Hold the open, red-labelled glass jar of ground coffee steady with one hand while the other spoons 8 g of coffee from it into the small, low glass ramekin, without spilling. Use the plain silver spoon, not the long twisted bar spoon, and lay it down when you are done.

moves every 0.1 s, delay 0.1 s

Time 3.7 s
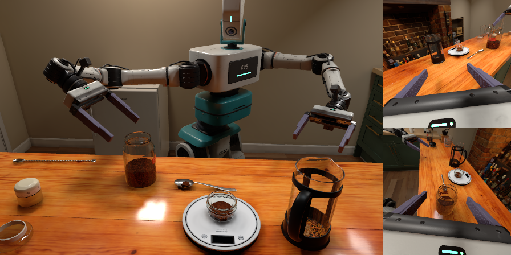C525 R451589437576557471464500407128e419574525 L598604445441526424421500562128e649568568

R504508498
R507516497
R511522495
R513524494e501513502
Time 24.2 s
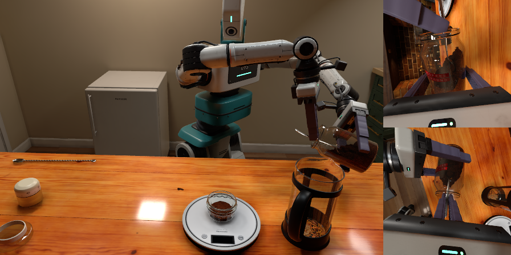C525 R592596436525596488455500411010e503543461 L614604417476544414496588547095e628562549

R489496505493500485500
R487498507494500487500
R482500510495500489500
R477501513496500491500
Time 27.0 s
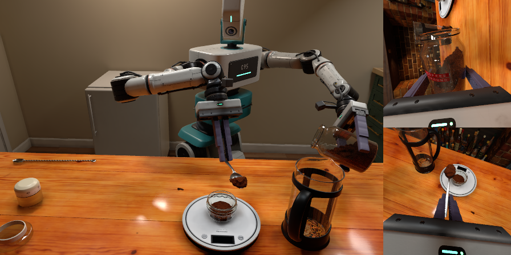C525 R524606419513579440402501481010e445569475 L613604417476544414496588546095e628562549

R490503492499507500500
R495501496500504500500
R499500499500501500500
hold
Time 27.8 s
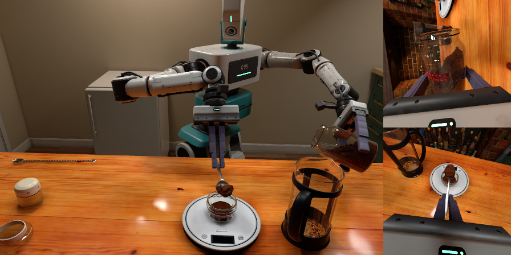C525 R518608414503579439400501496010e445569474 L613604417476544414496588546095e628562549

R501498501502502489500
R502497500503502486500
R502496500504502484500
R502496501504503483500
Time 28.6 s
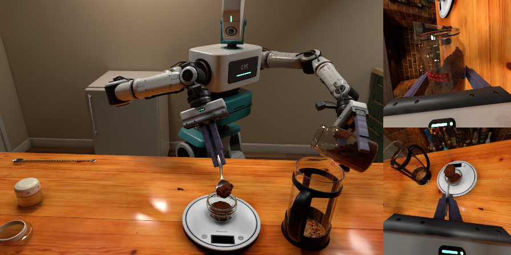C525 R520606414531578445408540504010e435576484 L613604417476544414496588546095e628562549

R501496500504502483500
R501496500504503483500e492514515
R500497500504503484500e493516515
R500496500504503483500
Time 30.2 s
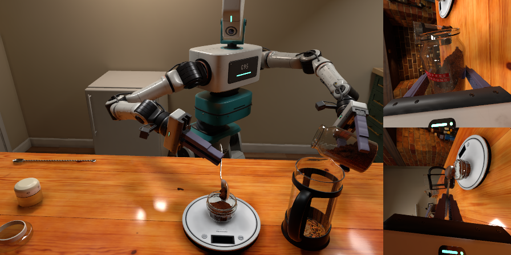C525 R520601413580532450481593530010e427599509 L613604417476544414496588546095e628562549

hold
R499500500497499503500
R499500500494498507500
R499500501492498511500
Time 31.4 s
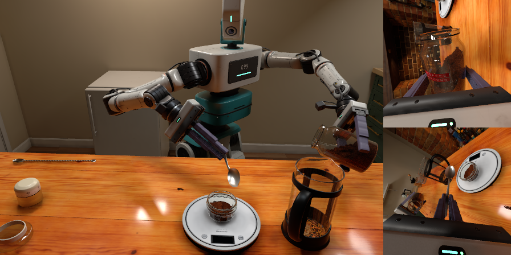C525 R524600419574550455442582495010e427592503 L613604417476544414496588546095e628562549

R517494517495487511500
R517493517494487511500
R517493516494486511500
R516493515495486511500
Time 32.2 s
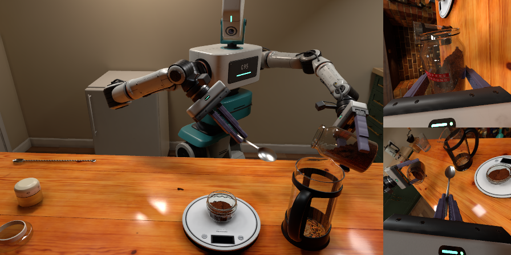C525 R538595433568569475428556458010e435578486 L613604417476544414496588546095e628562549

R516493514494487511500
R516492514494487511500
R516492514494487512500
R516492514493487512500
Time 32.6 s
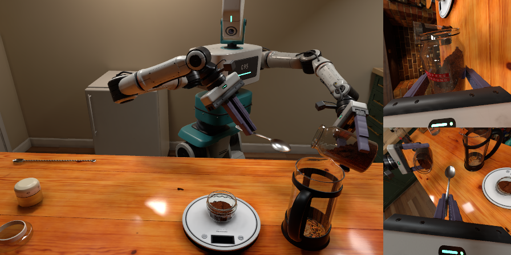C525 R546592440559579482431536437010e443569477 L613604417476544414496588546095e628562549

R516492513493487511500
R517492513493488511500e525473487
R517492514494488511500
R519491513494487511500
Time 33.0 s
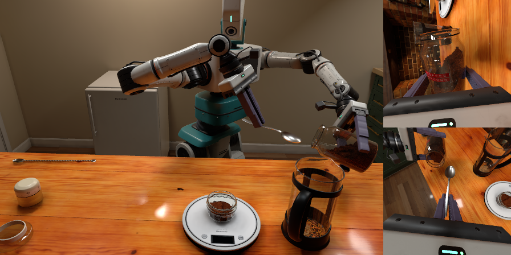C525 R553589445546587483440517422010e454558469 L613604417476544414496588546095e628562549

R521492511494488511500
R526496502496492510500
R530500494499495508500
R531503489501498505500
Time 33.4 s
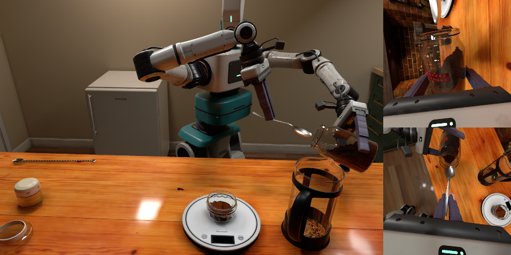C525 R563585449534593483453501412010e469547465 L613604417476544414496588546095e628562549

R530504486502500504500
R526506487501500503500
R523507489501500502500
R520507490
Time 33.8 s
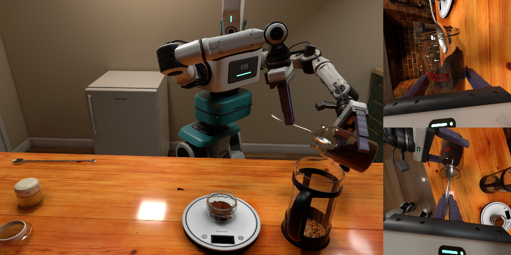C525 R576588444526596487455500411010e487542462 L613604417476544414496588546095e628562549

R518508491500500500500
R517509491
R516509492500500501500e518498501
R516510492
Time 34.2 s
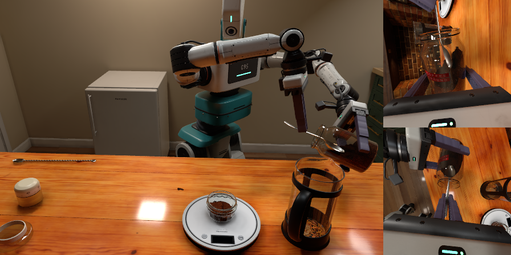C525 R585591439525596488455500411010e496543461 L613604417476544414496588546095e628562549

R516509492
R513508494
R509505496500500500500
R504502498
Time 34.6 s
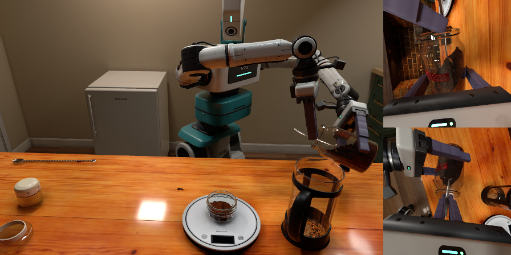C525 R592596436524596488455500411010e503543461 L613604417476544414496588547095e628562549

hold
hold
hold
R498499501498500497500
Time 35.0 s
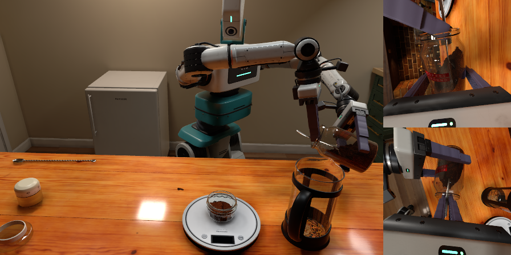C525 R593596435524596488455500411010e505544461 L613604417476544414496588546095e628562549

R496498502496500492500
R494497503494500488500
R493497504494500486500
R488498506494500487500
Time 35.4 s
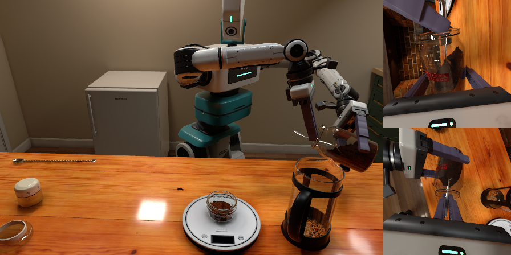C525 R591596436534592482455499411010e495545460 L613604417476544414496588546095e628562549

R483500509495500489500
R479501511496500491500
R478500512496500492500
R477499512497500494500
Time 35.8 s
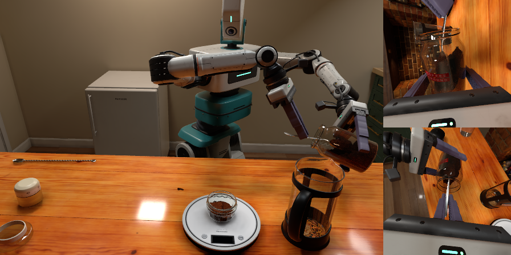C525 R586596439548584476455500411010e477551461 L613604417476544414496588546095e628562549

R476499512499500496500
R475498513
R473497514
R471496514
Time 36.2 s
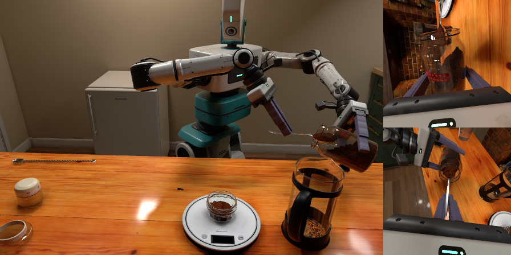C525 R574595445555579472454501411010e462557465 L613604417476544414496588546095e628562549

R471497513
R472499504500504501500
R474500493500509501500
R478502484500513500500
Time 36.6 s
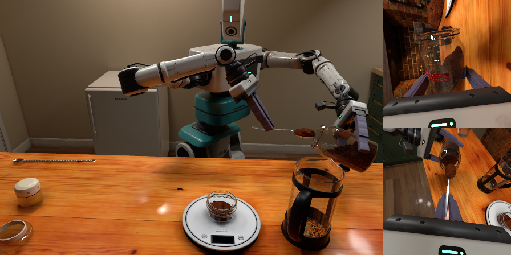C525 R561594449554579471452500412010e452562470 L613604417476544414496588546095e628562549

R480503479500514500500
R481504478500515500500
R481504478500516500500
R480505479499516500500
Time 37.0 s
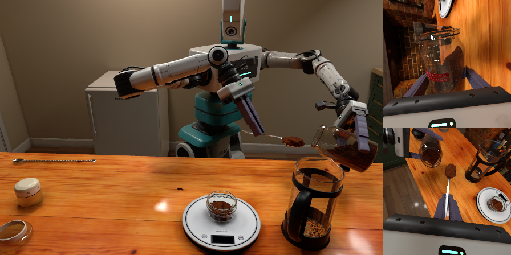C525 R553595442548579462437501422010e448565472 L613604417476544414496588546095e628562549

R479506481499516500500
R478508483500516500500
R477508484500516500500
R476508485500515501500
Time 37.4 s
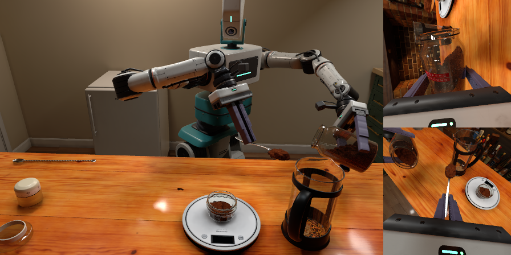C525 R544598433538579451420501440010e446567473 L613604417476544414496588546095e628562549

R476509486500515501500
R476509485500516500500
R476509484499516500500
R477509483499516500500
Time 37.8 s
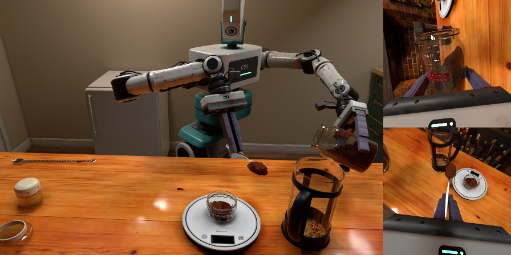C525 R532603425523579443407501463010e445569475 L613604417476544414496588546095e628562549

R478509483500516500500
R480507484500514500500
R483506487500511500500
R488504491500508500500
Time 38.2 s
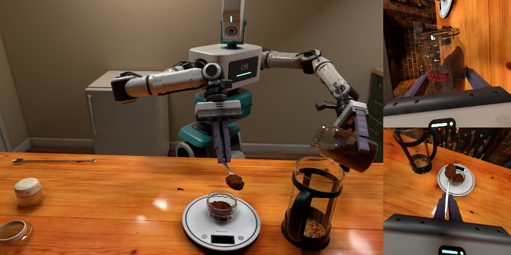C525 R523606418510579440401500484010e445570475 L613604417476544414496588546095e628562549

R493502494499505501500
hold
hold
hold
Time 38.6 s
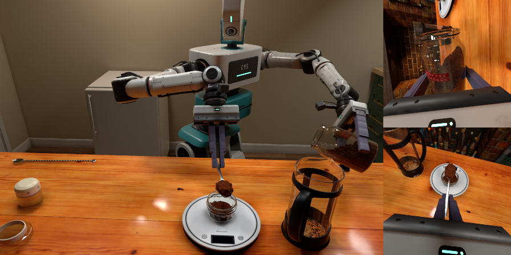C525 R518608415503579439400500495010e445570474 L613604417476544414496588546095e628562549

hold
hold
hold
R500499501
hold
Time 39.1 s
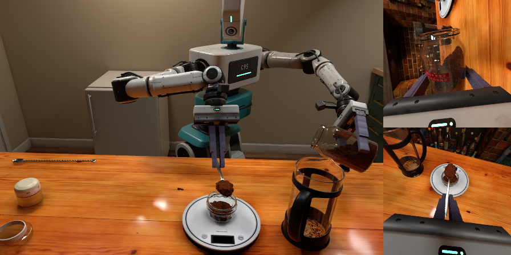C525 R519608415503579439400500495010e445570474 L613604417476544414496588546095e628562549

hold
hold
R501499500501501494500
R502498500502502489500
R501497501503503486500
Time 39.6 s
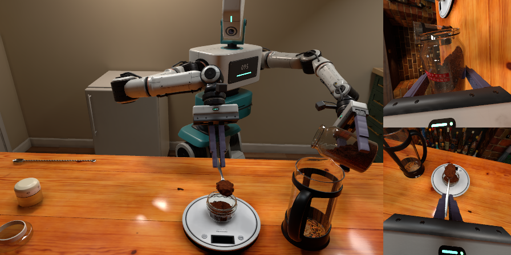C525 R519608415506579439400503495010e444570475 L613604417476544414496588546095e628562549

R502497501504503484500
R502497500504502483500
R502496500504502483500
R501496500504503483500
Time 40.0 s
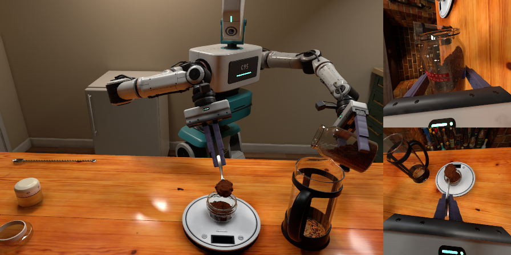C525 R520607415524579444405530501010e438574481 L613604417476544414496588546095e628562549

R501497500504503483500
R501497500504503483500
R501496500504503483500
R501496500504502483500
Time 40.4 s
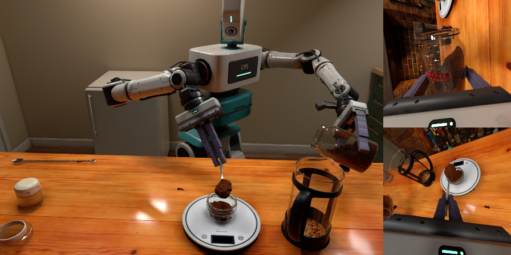C525 R520605415540575447414551507010e433578488 L613604417476544414496588546095e628562549

R501497500504502483500e492514516
R500497500504503483500
R500496500504503484500
R500496500504502484500
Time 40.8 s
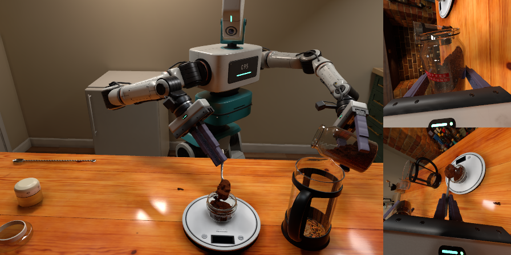C525 R521604414557565450431571514010e429583495 L613604417476544414496588546095e628562549

R499496500504502483500
R499496500504503483500
R499496499504503483500e497516514
R498497499504503483500
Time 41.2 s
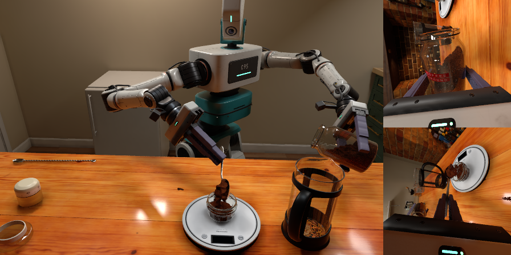C525 R521602414571550451455586523010e427588502 L613604417476544414496588546095e628562549

R498497499504503484500
R499497500503502486500
R499497500502502488500
R499498500502501493500
